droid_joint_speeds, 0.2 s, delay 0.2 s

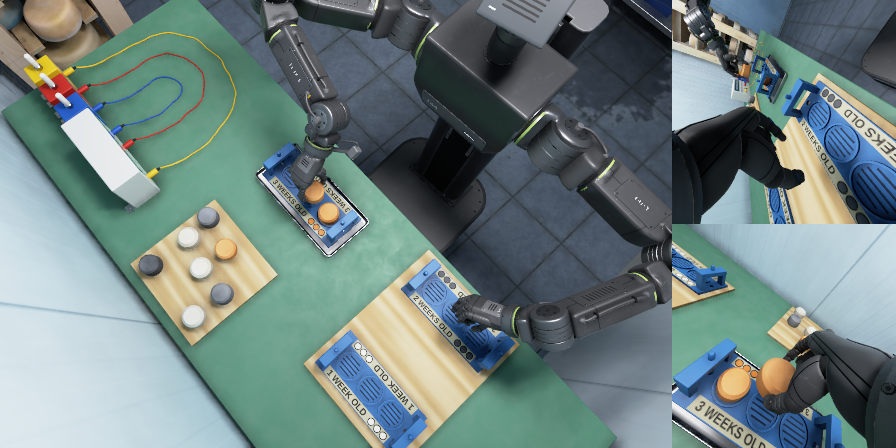R joints 114 50 -114 131 60 -62 93, 468 -117 145, 0 17 -98, 100 1 0, 32, tips 13 9 104, 12 70 105, 6 38 54, -9 35 48, -18 35 44. L joints 113 93 -115 116 118 -56 -84, 428 336 122, 41 1 -91, -2 100 0, 30, tips 13 -10 104, 13 -68 105, 6 -36 62, -9 -34 56, -18 -33 50. Torso joints 666. Base. Camera 686 170 1123, -20 -19 -96, -72 70 1

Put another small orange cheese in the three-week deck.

[0.00, 0.00, 0.00, 0.00, 0.00, 0.00, 0.01, 0.79, 0.000, 0.000, 0.000, 0.000, 0.000, 0.000, 0.000, 0.000, 0.000, 0.000, 0.000, 0.000, 0.000, 0.000, 0.000, 0.00, 0.01, 0.00, 0.00, 0.00, 0.00, -0.01, 0.63, 0.000, 0.000, 0.000, 0.000, 0.000, 0.000, 0.000, 0.000, 0.000, 0.000, 0.000, 0.000, 0.000, 0.000, 0.000, 0.000, -0.003, 0.002, -0.04]
